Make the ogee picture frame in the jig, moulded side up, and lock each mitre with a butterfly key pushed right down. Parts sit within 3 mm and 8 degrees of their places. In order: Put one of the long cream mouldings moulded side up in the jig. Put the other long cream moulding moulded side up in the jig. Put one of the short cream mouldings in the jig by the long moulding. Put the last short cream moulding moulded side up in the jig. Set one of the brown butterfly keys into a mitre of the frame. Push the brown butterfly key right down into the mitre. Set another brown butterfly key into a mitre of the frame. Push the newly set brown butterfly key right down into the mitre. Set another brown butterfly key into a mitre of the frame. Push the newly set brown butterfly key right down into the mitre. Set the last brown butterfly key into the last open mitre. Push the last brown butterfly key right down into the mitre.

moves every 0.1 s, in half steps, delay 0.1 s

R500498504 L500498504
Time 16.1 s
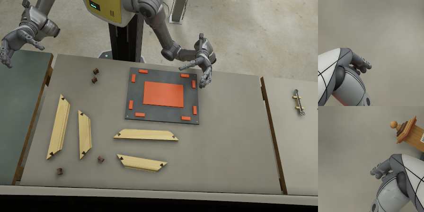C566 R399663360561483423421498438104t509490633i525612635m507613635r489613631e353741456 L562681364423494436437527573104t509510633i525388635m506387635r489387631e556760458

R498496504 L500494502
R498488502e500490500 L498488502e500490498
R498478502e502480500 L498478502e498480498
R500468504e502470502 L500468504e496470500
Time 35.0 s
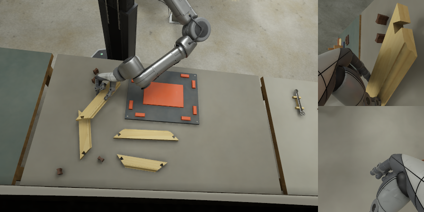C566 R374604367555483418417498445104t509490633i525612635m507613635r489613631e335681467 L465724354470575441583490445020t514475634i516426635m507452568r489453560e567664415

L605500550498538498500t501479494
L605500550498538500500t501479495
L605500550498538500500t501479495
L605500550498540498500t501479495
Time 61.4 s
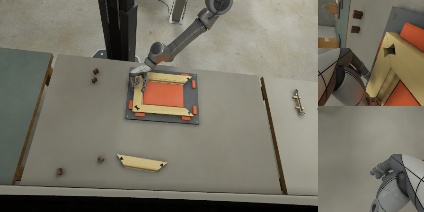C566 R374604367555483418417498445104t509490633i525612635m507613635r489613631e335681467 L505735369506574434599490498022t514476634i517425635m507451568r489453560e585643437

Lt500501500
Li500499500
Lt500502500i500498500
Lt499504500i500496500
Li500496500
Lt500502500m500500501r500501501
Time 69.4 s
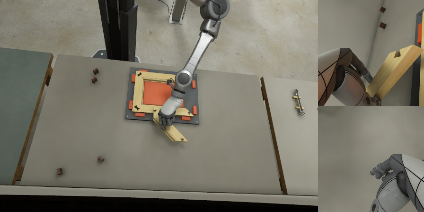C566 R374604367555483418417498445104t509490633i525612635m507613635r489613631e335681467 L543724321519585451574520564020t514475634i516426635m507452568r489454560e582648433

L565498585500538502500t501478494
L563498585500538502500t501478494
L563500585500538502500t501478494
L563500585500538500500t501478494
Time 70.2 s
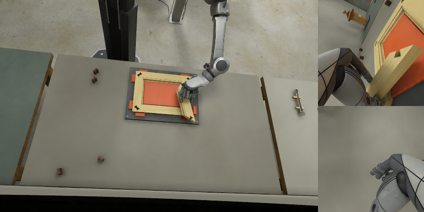C566 R374604367555483418417498445104t509490633i525612635m507613635r489613631e335681467 L568724355490585448596521516020t514475634i516426635m507452568r489454560e586645456

L537506551500524500500t501478494
L529510540500518500500t501478494
L518516524502510500500t500478494
L506518512502504500500t500478494
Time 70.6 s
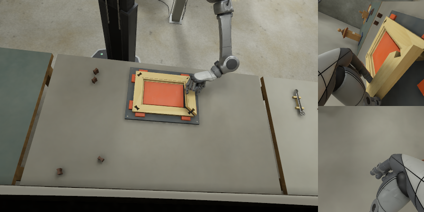C566 R374604367555483418417498445104t509490633i525612635m507613635r489613631e335681467 L575725365480584450598522499020t514475634i516426635m507452568r489454560e587644456

Lt500478494
Lt500478494
L500498502t500478494
Lt500478494
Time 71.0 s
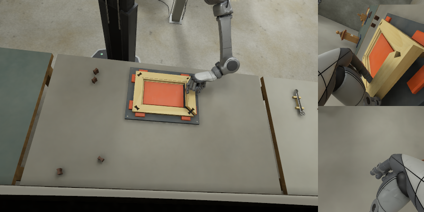C566 R374604367555483418417498445104t509490633i525612635m507613635r489613631e335681467 L576728367479585451597522497020t514475634i516426635m507452568r489454560e586646455

Lt500478494
L498502502500500498500t500478494
L500506502500500496500t500478494
L500510504t500478494
L498510504t500478494
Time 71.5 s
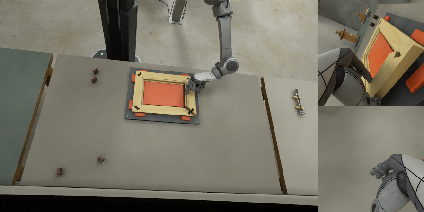C566 R374604367555483418417498445104t509490633i525612635m507613635r489613631e335681467 L576729366481585451598521498020t514475634i516426635m507452568r489454560e586646455

L494510504t500478494
L494506502t500478494
L494508502t500478494
L498512502t500478494
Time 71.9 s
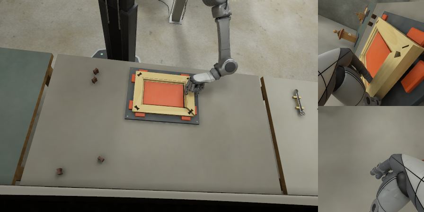C566 R374604367555483418417498445104t509490633i525612635m507613635r489613631e335681467 L576731367481585451598521498020t514475634i516426635m507452568r489454560e585648454

L500514504t500478494
L500514504t500478494
Lt500478494
L500500502t500478494
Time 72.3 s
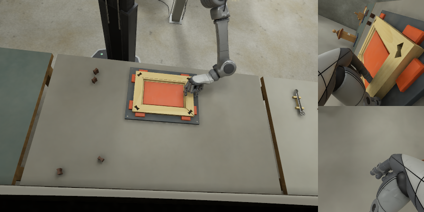C566 R374604367555483418417498445104t509490633i525612635m507613635r489613631e335681467 L576735367481585451598521497020t514475634i516426635m507452568r489454560e584650453

Lt500478494
Lt500478494
L500500502t500484496i503516496
Lt500494499i501506499
Lt500501500i500499500
hold
Lt500501500
Lt500501500i500500499
Lt499503500i500498500
Lt499506500i500494500m500501504r500501503
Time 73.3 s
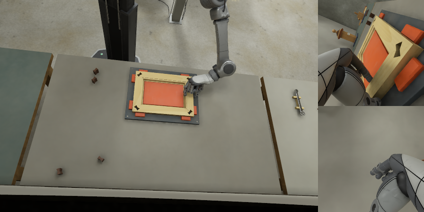C566 R374604367555483418417498445104t509490633i525612635m507613635r489613631e335681467 L576735367481585451598521498023t514476634i516424635m507452568r489454560e584650453

Lt499506500i501494500m500502507r500502506
Lt499507500i501496500m500501509r500502508
Li500499500r500502507
Li500501500m499499505r500501505
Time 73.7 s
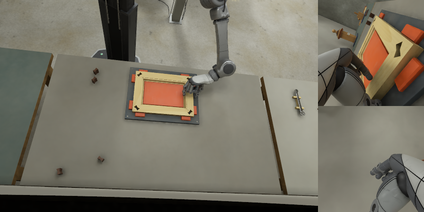C566 R374604367555483418417498445104t509490633i525612635m507613635r489613631e335681467 L575735367481585451598520497028t514480634i517418635m507453576r489456567e584650453

L500494502
L500472502t499504501m500500503
L494446498t500500501r500500501
L466440479498492498500t501493500i500504500m500500501e512472520
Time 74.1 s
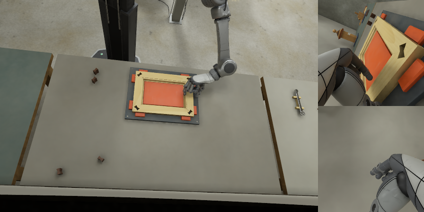C566 R374604367555483418417498445104t509490633i525612635m507613635r489613631e335681467 L576732366481585451598520498032t513484634i516419635m507453580r489457571e585649454

L435452457496482498500t502489500i500508500e506486518
L415472441494476496500t502488500i500510500
L407488432494476496500t500498500i500502500
L403496428494474496500t501492498i501508498m500500498r500499498
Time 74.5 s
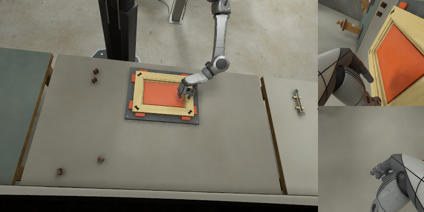C566 R373604367554483418417498445104t509490633i525612635m507613635r489613631e335681467 L562724356490585448598517510017t515473634i517427635m507453580r489457571e587644457

L403498428494474494500t500499500i499501500m500500501r500499500
L403496430494474494500t500497500i499503500m500500501r500500501
L403496430494474494500t499502501i499497501m500500501
L403498430494474494500t500492498i501508498m500500498r500500499
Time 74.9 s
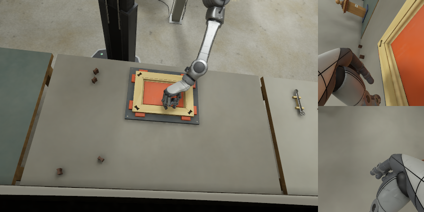C566 R374604367554483418417498445104t509490633i525612635m507613635r489613631e335681467 L543724341504583445595514528014t515471634i516428635m507453580r489456571e586647449

L401498428494474494500t500499500i500500501m500499500r500500499
L401496428496474494500t500496499i500503499m500499500
L401496428496474494500t500491498i501508498m500500498r500500498
L403496428496474492500t500501500i500501500m500500501r500500501
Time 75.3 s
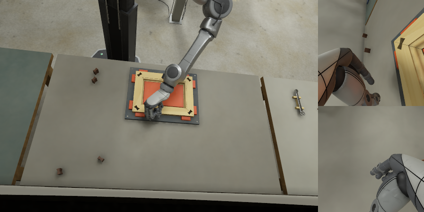C566 R374604367554483418416498445104t509490633i525612635m507613635r489613631e335681467 L523724325518581444589511545010t516467633i517431635m507452580r489456571e582644428

L407496430498472492500t500495499i501506499m500501499r500500499
L409494430498472492500t499506502i499494502m500500502r500500502
L407496430498474492500
L403496428500474492500
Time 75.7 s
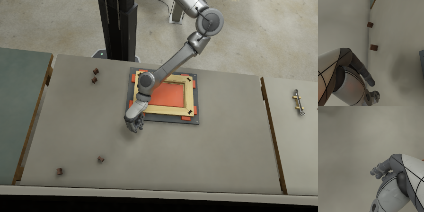C566 R374604367554483418416499445104t509490633i525612635m507613635r489613631e335681467 L505724310533579448578508561006t516465633i517434635m507453579r489456571e571643402

L403498426500474492500
L401498426500474492500t500501500e383558422
L401498428500474492500e373552428
L403496430498476492500e367546434
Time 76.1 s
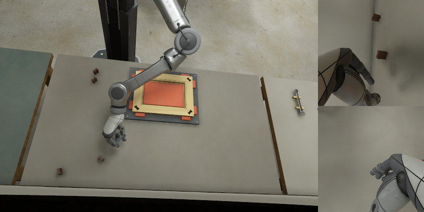C566 R374604367554483418416498445104t509490633i525612635m507613635r489613631e335681467 L486724294546577456566503575011t515468634i517430636m507453580r489456572e550655386

L409498434498476492500
L423504445500480494500
L441510459500486494500
L466518477498492496500
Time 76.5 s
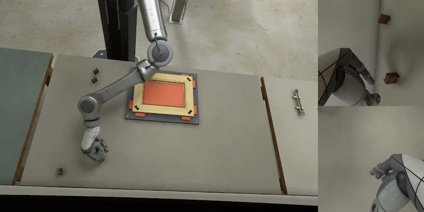C566 R373604367554483418416499445104t509490633i525612635m507613635r489613631e335681466 L469725282556575465553500585011t515469634i517430636m507453580r489456572e524663374

L488522492
L500516502
hold
hold
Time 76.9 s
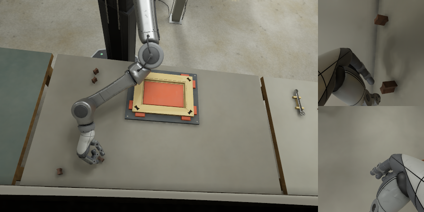C566 R374604367555483418417498445104t509490633i525612635m507613635r489613631e335681466 L466729280558574466551500586011t515469634i517430636m507453580r489456572e515666373

hold
L498514502
L498530500500502500500
L500536502
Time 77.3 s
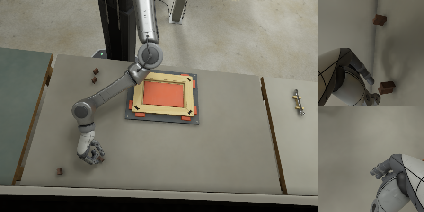C566 R373604367554483418417498445104t509490633i525612635m507613635r489613631e335681467 L466731279558574465551500586011t515469634i517430636m507453580r489456572e515667374

L500528504
L500516504
hold
hold
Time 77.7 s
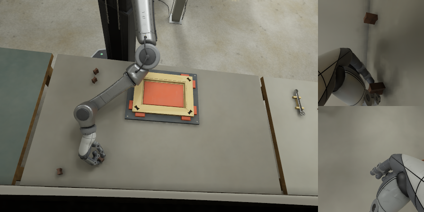C566 R374604367555483418417498445104t509490633i525612635m507613635r489613631e335681466 L466737279558574465552500586011t515469634i517430636m507453580r489456572e512670375

Lt500498500i500502500
L500496502t501495500i500505500
hold
Lt501495500i501506500
Lt501496500i501505500
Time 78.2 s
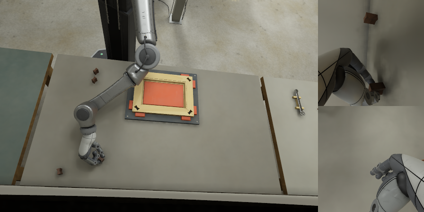C566 R374604367555483418417498445104t509490633i525612635m507613635r489613631e335681466 L466737279558574465552500586004t516464634i517435636m507453580r489456572e512670375

Lt501496500i501505500
Lt500496500i500505500
Lt500499500i500502500
Lt500494498i501507497m500500499r500500499
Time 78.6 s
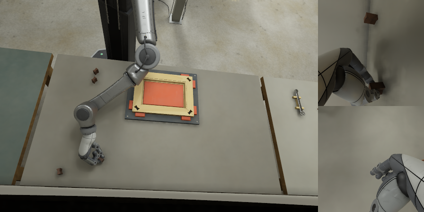C566 R374604367555483418417498445104t509490633i525612635m507613635r489613631e335681466 L466737279558574465552500586000t517461635i517439636m507453580r489456572e512670375

Lt501489496i502512495m500500496r500500497
L500494504t501486495i502514494
L500476504t501486495i502513495m500500496r500500497
L500456502t501486495m500500497r500500497e510478488
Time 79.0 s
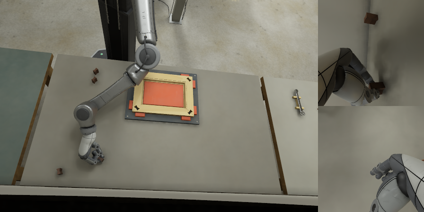C566 R374604367555483418417498445104t509490633i525612635m507613635r489613631e335681466 L466736279558574465552500586000t517460634i517441635m507453577r489456569e513670375

L500444502t501486495i502513495m500500497r500500497
L500442502t501487495m500500497r500500497
L498462504t501487496m500500497r500500497
Lt501487496m500500497r500499497
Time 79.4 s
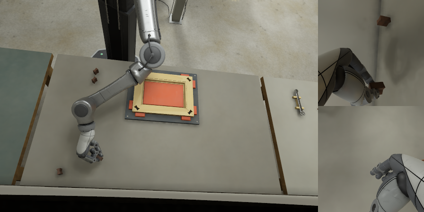C566 R374604367555483418417498445104t509490633i525612635m507613635r489613631e335681467 L466725279558574465552500586000t517460634i517440635m507452573r489456565e517665373

L498496502t501487496m500500497r500499497
Lt501486495m500500497r500499497
Lt501486495m500500497r500499498
Lt501486495m500499498
L500496504t501487495r499498499
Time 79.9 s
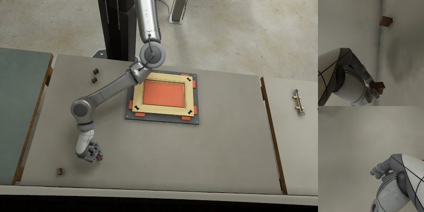C566 R374604367555483418417498445104t509490633i525612635m507613635r489613631e335681467 L466725279558574465552500586000t517460634i517440635m507452569r489455561e517664373

Lt501487495m500499499
L500496504t500487495
Lt500487496
Lt500487496
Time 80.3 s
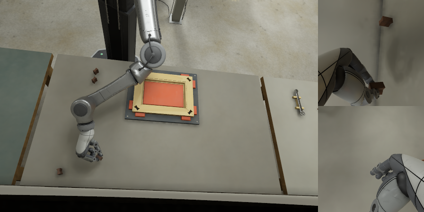C566 R374604367555483418417498445104t509490633i525612635m507613635r489613631e335681467 L466725279558574465552500586000t517460634i517441635m507451568r488453560e517664373

Lt500487496
L508490508500496500500t502480493i504520492
L526478518500490500500t502476490i504523489
L551476531500482500500t502476490i504524489
